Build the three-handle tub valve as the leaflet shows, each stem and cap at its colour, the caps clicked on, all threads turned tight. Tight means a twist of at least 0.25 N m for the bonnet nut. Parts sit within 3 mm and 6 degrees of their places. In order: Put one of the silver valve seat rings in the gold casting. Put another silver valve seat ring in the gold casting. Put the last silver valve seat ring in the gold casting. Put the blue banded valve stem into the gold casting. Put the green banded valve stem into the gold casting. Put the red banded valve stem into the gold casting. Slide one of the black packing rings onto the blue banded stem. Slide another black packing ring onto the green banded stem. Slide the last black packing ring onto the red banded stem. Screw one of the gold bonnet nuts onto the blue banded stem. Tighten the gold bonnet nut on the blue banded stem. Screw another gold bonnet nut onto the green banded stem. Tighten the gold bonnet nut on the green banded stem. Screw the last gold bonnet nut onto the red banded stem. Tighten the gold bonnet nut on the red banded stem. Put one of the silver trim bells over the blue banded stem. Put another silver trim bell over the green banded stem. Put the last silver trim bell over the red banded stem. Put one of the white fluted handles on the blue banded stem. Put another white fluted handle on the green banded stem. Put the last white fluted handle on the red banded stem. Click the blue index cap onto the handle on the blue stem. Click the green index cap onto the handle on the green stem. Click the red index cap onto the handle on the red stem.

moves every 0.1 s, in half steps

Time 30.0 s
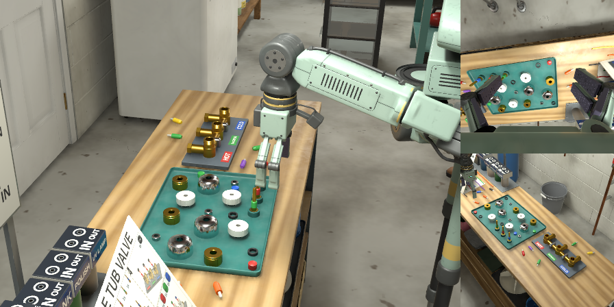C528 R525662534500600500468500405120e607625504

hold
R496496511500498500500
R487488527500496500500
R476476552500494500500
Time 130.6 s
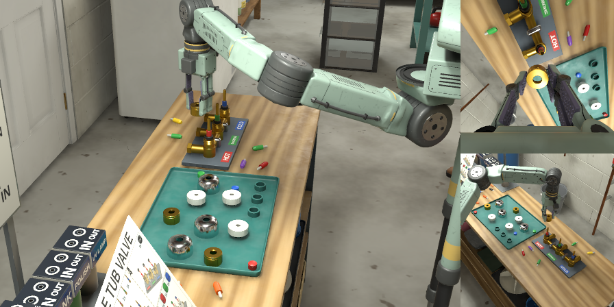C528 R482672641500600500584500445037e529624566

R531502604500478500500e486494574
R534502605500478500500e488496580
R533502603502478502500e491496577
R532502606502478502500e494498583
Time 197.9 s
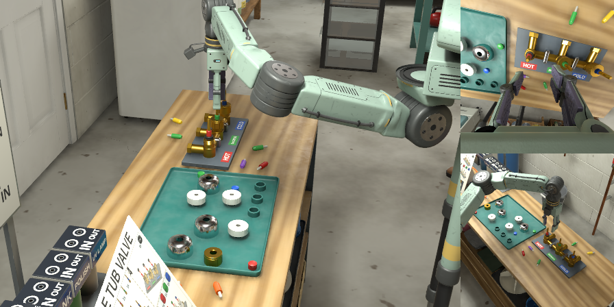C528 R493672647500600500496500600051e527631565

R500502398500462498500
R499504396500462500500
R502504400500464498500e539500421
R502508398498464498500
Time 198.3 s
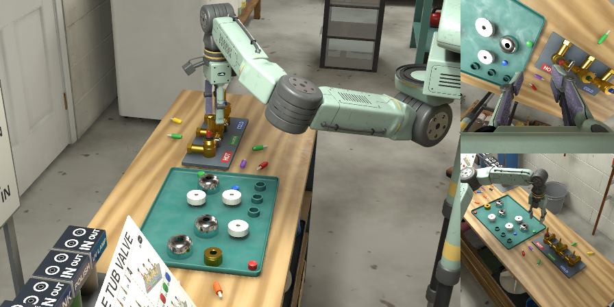C528 R493673625500600501469499595051e535631547

R500510398498464498500
R500514398500462500500e549508429
R500518398500462500500e552506432
R502520400500464498500e553506438
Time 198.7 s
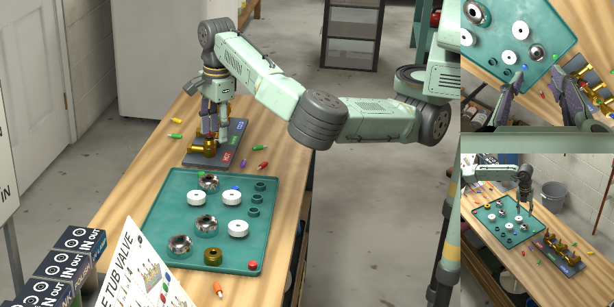C528 R493676604499600501444499583051e545633531

R501522402500464498500
R500524400498464498500
R501524402498464500500e553512450
R501524402500464500500e556510454
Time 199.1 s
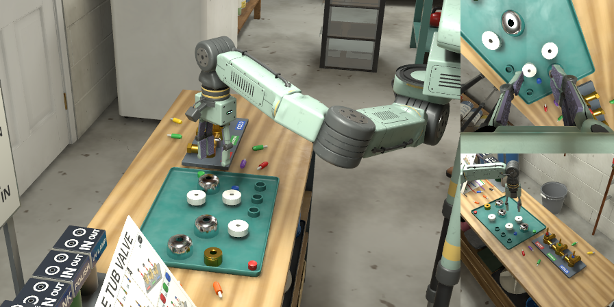C528 R494680583500600500425500566051e556636519

R501522402500464500500e555510458
R500522400500464500500e554512463
R500524398498462500500e551512467
R501524402498464498500e545512472
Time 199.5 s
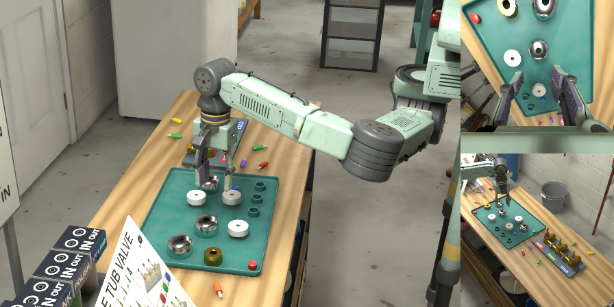C528 R494685561500600500410500543051e568638511

R501522404500464500500e544512475
R502522400500462500500e544512477
R503524402498466500500e541514480
R500528408498476500500e533518483
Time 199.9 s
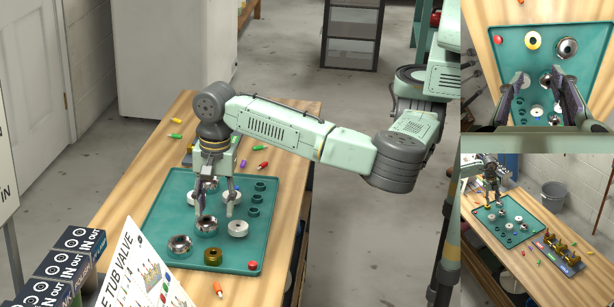C528 R494690541500600500402500518051e577641506

R499534416500486500500e526518487
R500538449
R499536476
R501522494
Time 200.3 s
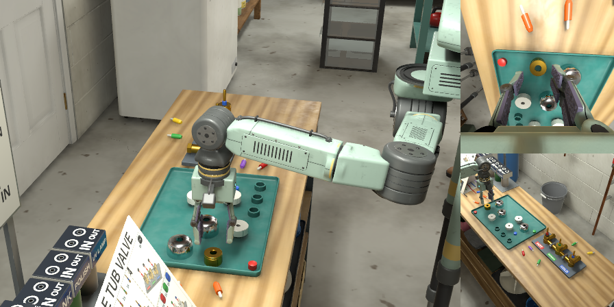C528 R494698529500600501401500512051e580645504

R500508498498500500500
R500500500
hold
hold
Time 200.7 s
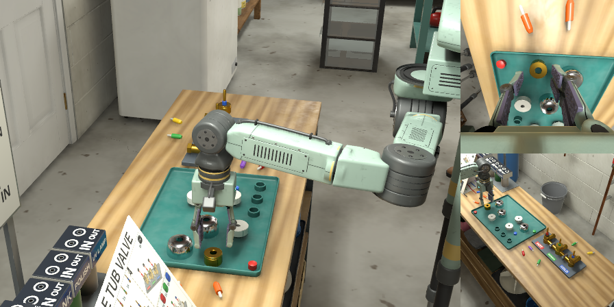C528 R494699529500600500401500512051e581646504

R498512500
R496526501
R498536500
R500536500
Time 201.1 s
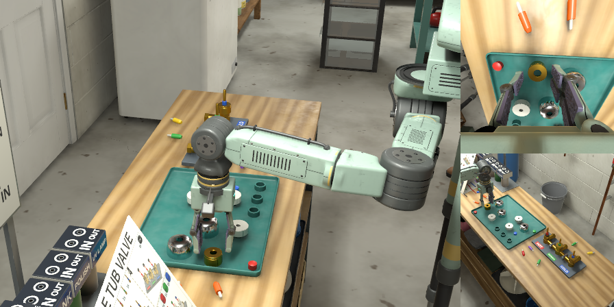C528 R494702529500600500401500512051e580648504

R500532500e500508500
R500524500e498504500
R500512500
hold
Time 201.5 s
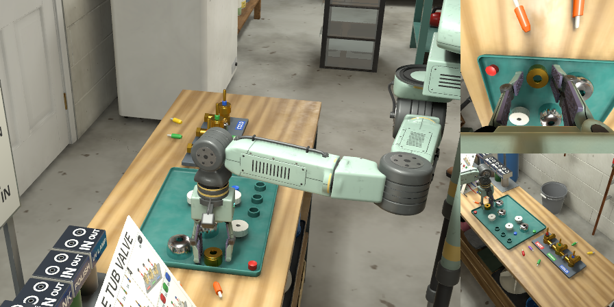C528 R494708529500600500401500512051e580650504

hold
R500500500500500500460
R500500500500500500460
R500500500500500500460
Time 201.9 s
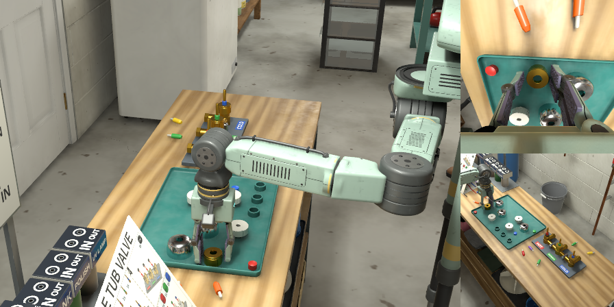C528 R494708529500600500401500512045e580650504

R500500500500500500460
R500500500500500500460
hold
hold
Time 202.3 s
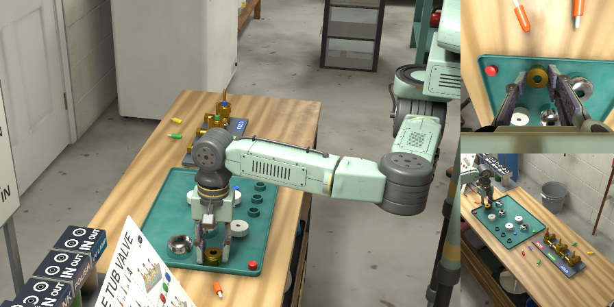C528 R494708529500600500401500512037e580650504

hold
hold
hold
R500476500
R500452502
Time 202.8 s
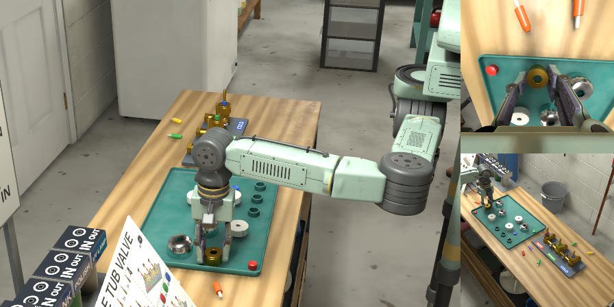C528 R494707529500600500401500512037e580650504

R499432504500498500500
R500424510500492500500e493458507
R498434529500480500500e490456510
R497452546500468500500
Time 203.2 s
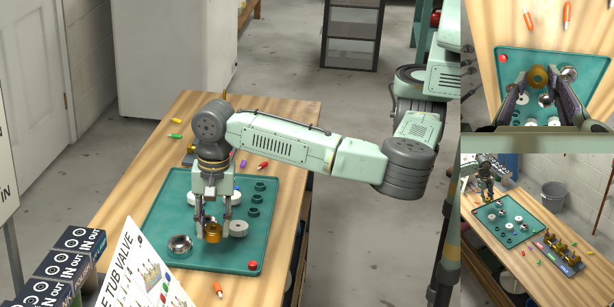C528 R494692531500600500400500505037e579642505

R497468558500462498500
R498476562500462500500
R497478566500462500500
R497480566502462500500e475476517
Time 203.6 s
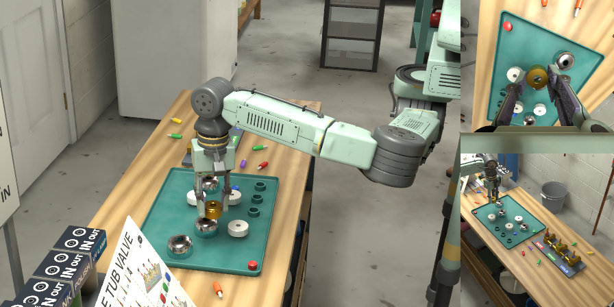C528 R493687544500600500402500478037e575638508

R497480566502462500500e473472520
R497480564500462500500e473474520
R495480566500462500500e470476522
R497480566500462500500e474476522
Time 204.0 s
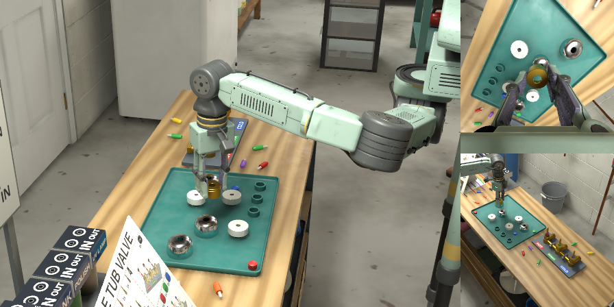C528 R492683558500600500412500452037e569632512

R497480566500462500500e472476524
R497478566502462500500e473474526
R497480566502462500500e471474528
R497480566500462500500e471474530
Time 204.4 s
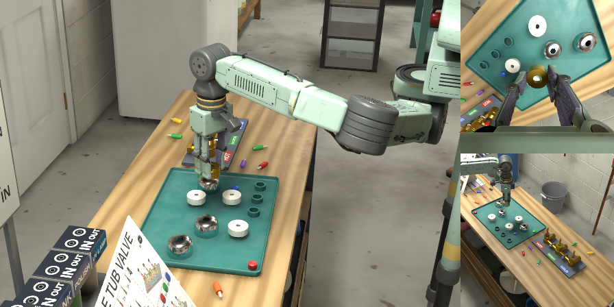C528 R492678572500600500429500430037e563627518

R497482566500462500500e472474532
R497484566500462500500e472478532
R495486566500462500500e463500530
R495486566502462500500e461508528
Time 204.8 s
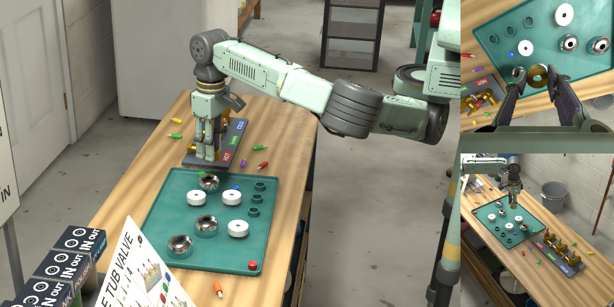C528 R491675586500600499451500413037e556623524

R495490568502462500500
R497490568500462502500
R499492567500462502500e464502536
R497494568500462500500e461510539
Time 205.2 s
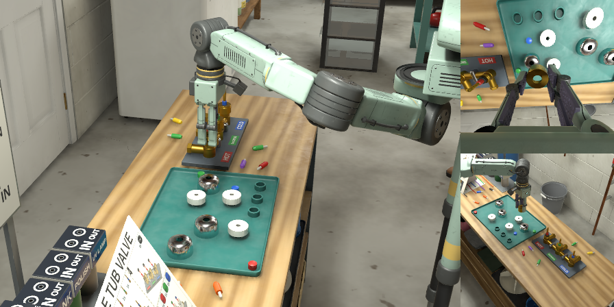C528 R490673600500600500477500403037e549622532

R495498568500462500500
R495498568500462500500
R497498568500464502500
R497500568502462500500e464512544
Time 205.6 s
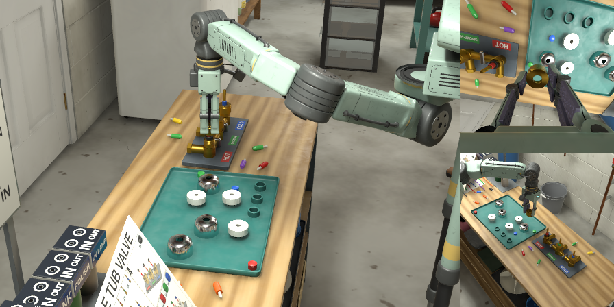C528 R489673614500600500504500400037e542622541

R498502570502462500500e464516546
R497502568500462500500
R497500566500462502500
R496500570500462502500
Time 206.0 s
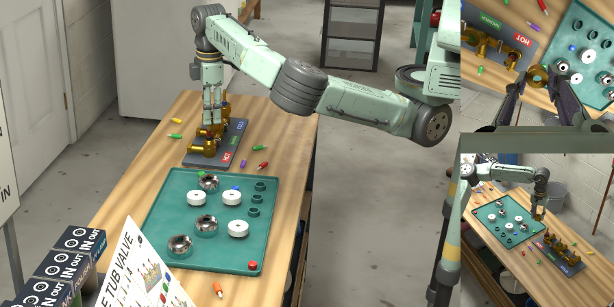C528 R489673628500600500531500405037e535623552

R496502570500468500500
R497502566500476500500
R498504551500486502500e477520539
R499510535
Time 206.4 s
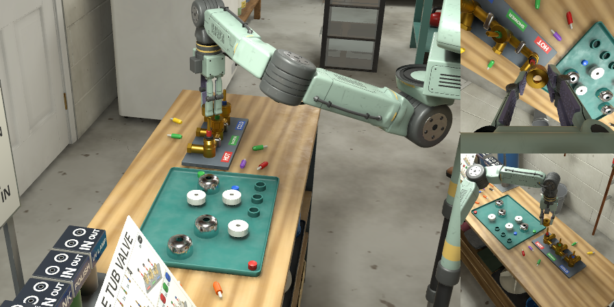C528 R488673641500600500548499412037e530624563

R498510519
hold
R500498500502500500500
hold
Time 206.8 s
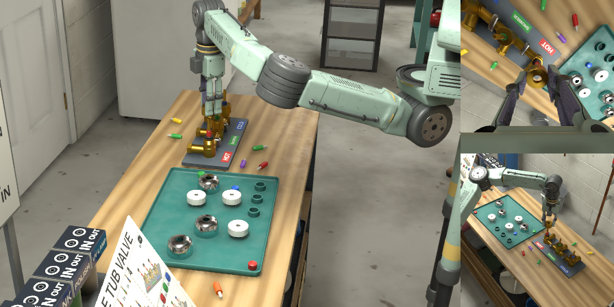C528 R488675644500600500549500413037e529625565

hold
hold
R502516500
R502534498
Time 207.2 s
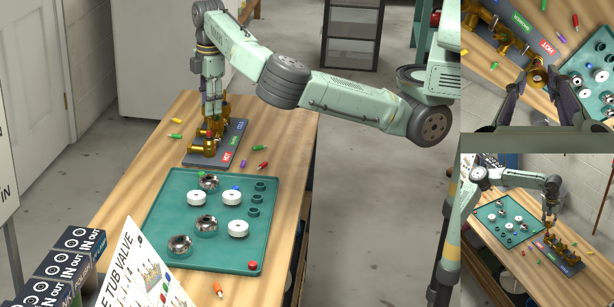C528 R488676644500600500549500413037e529626564

R502548498
R500552498
R500554500
R500548500e495518497
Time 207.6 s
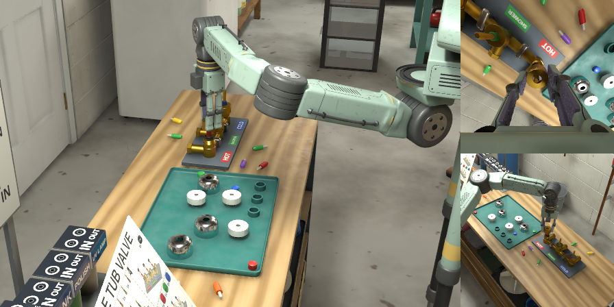C528 R488687644500600500549500413037e527632563

R500542500e496514499
R500530500e498510498
R500522500
R500516500
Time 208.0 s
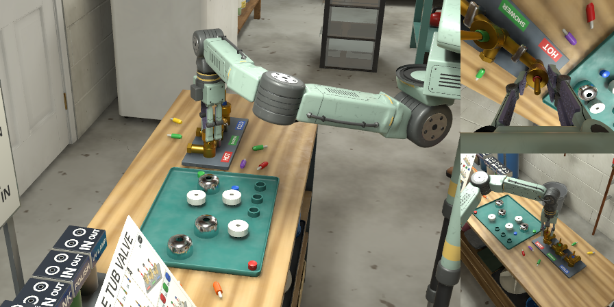C528 R488694644500600500549500413037e527634562

R500508500
hold
hold
R502504500498544500500
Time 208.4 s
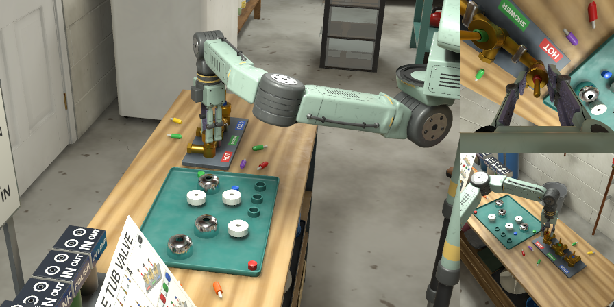C528 R488694644500600501546501411037e527635562

R502504500498590500500e496514501
R502504500498610498500
R500504498498612498500e496518501
R500504498500610498500
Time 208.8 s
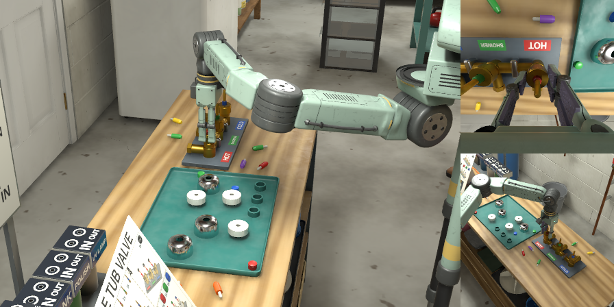C528 R488695644500600500471500404037e526638562

R500504498500610500500e496514501
R500504500498614500500
R500504500500612500500e498516498
R500504500500610500500
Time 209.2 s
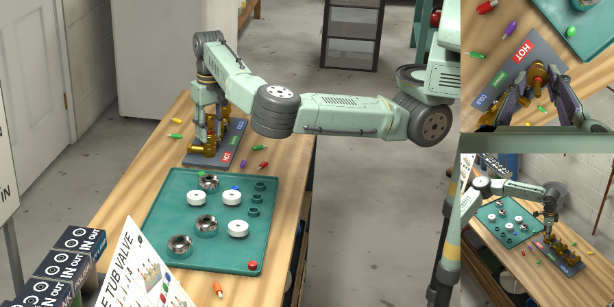C528 R488695644500600500416500446037e525642562

R500504498500612500500e498512500
R500504498500612500500
R500504500500610500500e498510500
R500504500500612500500
